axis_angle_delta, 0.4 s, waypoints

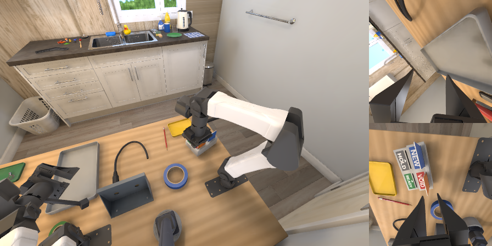R 233 -250 903, 4 2 -100, -96 -27 -5, 31. L 280 301 868, 86 -7 -50, -29 74 -61, 75. Camera -86 -30 1406, 64 -26 -73, -38 -93 0

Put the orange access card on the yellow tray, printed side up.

right position: 0.2 0.0 -0.3; rotation: -0.81 0.35 0.48 0.7; gripper: 2.5
